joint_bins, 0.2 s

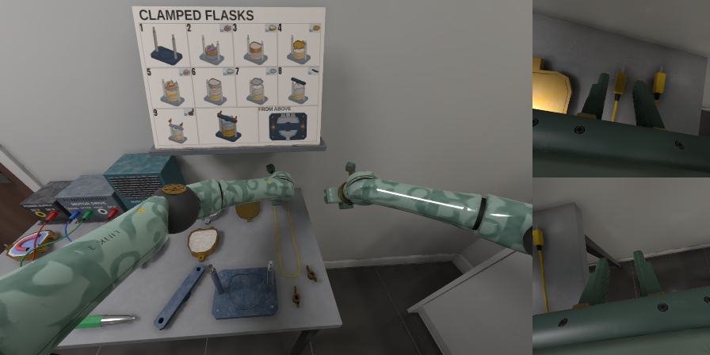R joints 85 38 -99 87 64 -57 -108, 636 -192 76, 60 9 -80, 18 -98 2, 32. L joints 80 -1 -100 50 64 -71 -81, 667 28 36, 60 12 -80, 17 -98 -1, 32. Torso joints 348. Base. Camera 148 8 556, 77 8 -63, 10 -100 0

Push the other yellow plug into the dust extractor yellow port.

128 128 128 128 128 128 128 74 122 120 128 109 126 137 120 74 128 128 128 128
